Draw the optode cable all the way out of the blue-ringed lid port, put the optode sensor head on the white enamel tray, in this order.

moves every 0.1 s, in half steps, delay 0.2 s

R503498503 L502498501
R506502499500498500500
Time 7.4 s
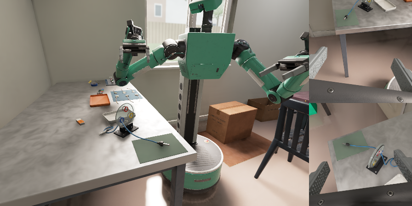C519 R476511423511560421401500486110e438549519 L618525401412547491495508599110e691563469

R509506492502494501494 L502498504
R519516479503488503500
R532526467505480507494
R541536456507474508500
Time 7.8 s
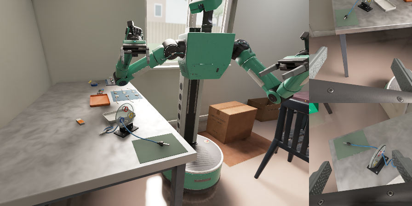C519 R478514420514561422402500481104e437548518 L618525401412547491495508600110e691563469

R547542448508470506494
R550546445509468508500
R551546443509466508493e470432463
R550546445508466506500e471418459
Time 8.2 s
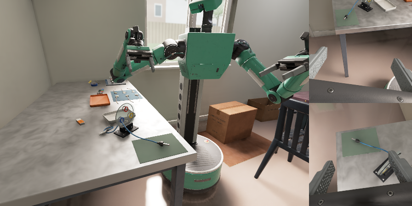C519 R488523408527567431408496460092e433539512 L618525401412547491495508599110e691563469

R550546445509466508494e473404447
R546550447509466508500e477390443
R539554449508466506494e484364441
R526558452509466508500
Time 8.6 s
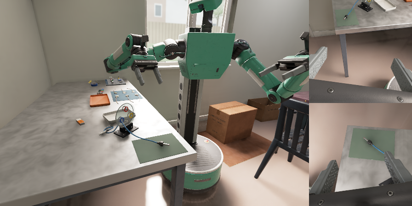C519 R500536394540575447424494435073e427518501 L618525401412547491495508599110e691563469

R516560454509468508494
R511562455509468508500
R510564452509468508494
R510562449508468506500
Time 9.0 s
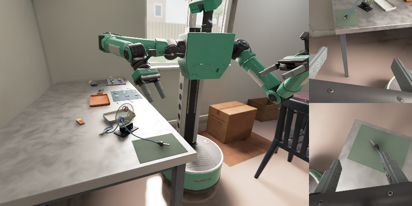C519 R503549384546580461440495420067e431483483 L618525401412547491495508599110e691563469

R510562452508466506496
R510560456508468506500 L500498503
R510552462506474505500e553500415
R507538472503480505500e548494434
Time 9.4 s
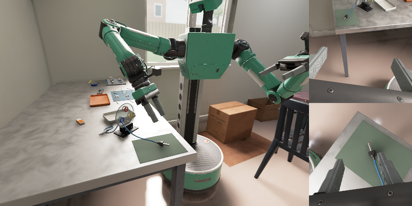C519 R505563373549585479462499407057e442478462 L618525401412547491495508599110e691563469

R505522484502486504500e535500454
R502510494e519500477
R501500498500498500497e510500488
hold
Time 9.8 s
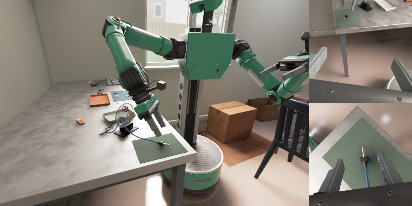C519 R507570368548586486473500404056e449477452 L618525401412547491495508599110e691563469

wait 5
R502496504
hold
R502496504
hold
